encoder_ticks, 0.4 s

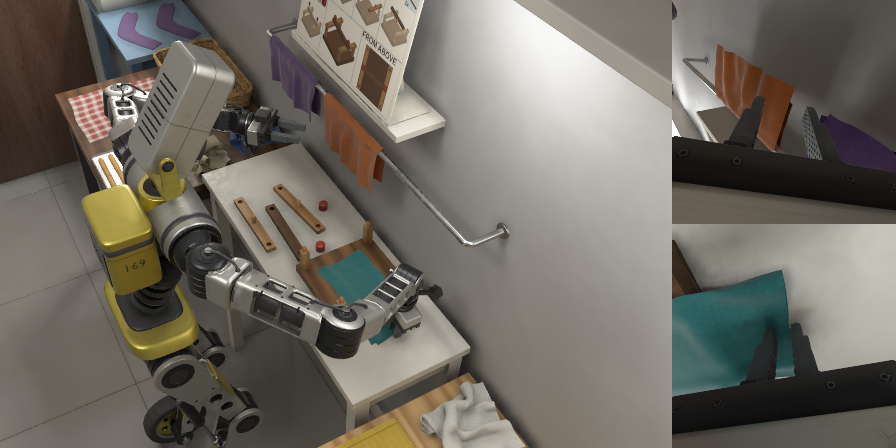R joints 86 61 -107 91 -86 66 29, 454 -328 14, 0 11 -99, -1 -99 -11, 17. L joints 20 78 -31 129 12 1 63, 456 175 268, 70 -71 0, 71 70 0, 44. Torso joints 436. Base. Camera -246 -1232 1485, 36 62 -70, 87 -49 1
3029,2738,826,3080,1068,2799,2379,17,2275,2934,1699,3519,2188,2055,2762,44,436,0,0,2048

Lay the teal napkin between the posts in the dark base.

3027,2729,826,3085,1064,2796,2393,5,2280,2935,1695,3519,2188,2055,2762,44,436,0,0,2048
